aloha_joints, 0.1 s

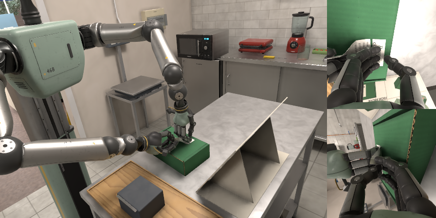R joints 51 32 -90 92 -5 -3 -125, 558 91 967, 37 83 -42, -16 -39 -91, 0, tips 0 -7 145, 23 -6 143, 0 6 148, -23 -5 143. L joints 93 16 -124 76 -65 3 38, 600 175 953, 6 16 -98, 39 90 17, 8, tips 0 15 145, 23 -11 146, 0 -11 145, -23 -10 145. Torso joints 884. Base. Camera 917 -616 1516, -43 79 -44, 90 42 -11
[1.622, 0.278, -2.164, 1.320, -1.131, 0.051, 0.660, 0.06, 0.000, 0.015, 0.145, 0.023, -0.011, 0.146, 0.000, -0.011, 0.145, -0.023, -0.010, 0.145, 0.893, 0.561, -1.575, 1.597, -0.096, -0.053, -2.190, 0.00, 0.000, -0.007, 0.145, 0.023, -0.006, 0.143, 0.000, 0.006, 0.148, -0.023, -0.005, 0.143, 0.884, 0.000, 0.000, 0.000]

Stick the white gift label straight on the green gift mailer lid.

[1.616, 0.275, -2.167, 1.312, -1.129, 0.050, 0.658, 0.10, 0.000, 0.014, 0.145, 0.023, -0.017, 0.149, 0.000, -0.016, 0.148, -0.023, -0.017, 0.148, 0.895, 0.563, -1.573, 1.598, -0.098, -0.051, -2.188, 0.00, 0.000, 0.001, 0.141, 0.023, -0.006, 0.143, 0.000, -0.011, 0.139, -0.023, -0.005, 0.143, 0.884, 0.000, 0.000, 0.000]
